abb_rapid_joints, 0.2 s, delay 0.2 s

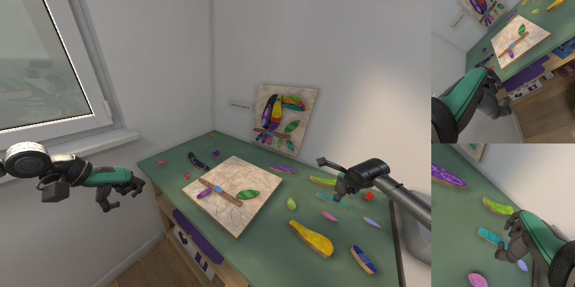R joints 38 54 -22 91 30 -77 52, 581 -450 835, 0 0 -100, 79 -61 0, 18, tips 17 24 107, 17 70 108, 6 44 74, -10 40 66, -22 39 60. L joints 76 91 -64 126 95 -55 -6, 437 270 945, -1 0 -100, -77 64 1, 17, tips 17 -25 106, 17 -69 108, 6 -43 74, -10 -40 66, -21 -39 60. Torso joints 212. Base. Camera 168 4 1288, 87 4 -48, 4 -100 -1
T_ROB_R: MoveAbsJ [38.4,54.3,-22.4,91.0,30.0,-77.5,52.1], vmax, fine, tool0;
T_ROB_R: g_MoveTo 18.2;
T_ROB_R: Set_thumb [16.7,23.8,106.6];
T_ROB_R: Set_index [17.0,70.3,108.1];
T_ROB_R: Set_middle [6.2,43.7,74.3];
T_ROB_R: Set_ring [-9.9,40.4,66.0];
T_ROB_R: Set_little [-21.5,39.2,59.8];
T_ROB_L: MoveAbsJ [75.5,90.7,-63.9,125.9,95.1,-55.3,-5.6], vmax, fine, tool0;
T_ROB_L: g_MoveTo 16.9;
T_ROB_L: Set_thumb [16.9,-24.5,106.4];
T_ROB_L: Set_index [16.9,-69.4,107.6];
T_ROB_L: Set_middle [6.3,-43.5,74.1];
T_ROB_L: Set_ring [-9.9,-40.3,66.0];
T_ROB_L: Set_little [-20.9,-38.7,59.6];
Set_torso [212.5];
Set_base [0.0,0.0,0.0];

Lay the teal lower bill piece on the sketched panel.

T_ROB_R: MoveAbsJ [36.6,52.0,-23.8,88.6,27.1,-73.9,53.5], vmax, fine, tool0;
T_ROB_R: g_MoveTo 18.3;
T_ROB_R: Set_thumb [16.7,23.7,106.6];
T_ROB_R: Set_index [17.0,70.2,108.3];
T_ROB_R: Set_middle [6.2,43.6,74.9];
T_ROB_R: Set_ring [-10.3,40.1,66.3];
T_ROB_R: Set_little [-21.3,39.1,60.2];
T_ROB_L: MoveAbsJ [75.5,90.6,-63.9,125.9,95.0,-55.3,-5.4], vmax, fine, tool0;
T_ROB_L: g_MoveTo 16.8;
T_ROB_L: Set_thumb [16.8,-24.6,106.3];
T_ROB_L: Set_index [16.6,-70.0,108.3];
T_ROB_L: Set_middle [6.3,-43.5,74.2];
T_ROB_L: Set_little [-21.4,-39.0,58.9];
Set_base [-0.1,0.0,0.0];
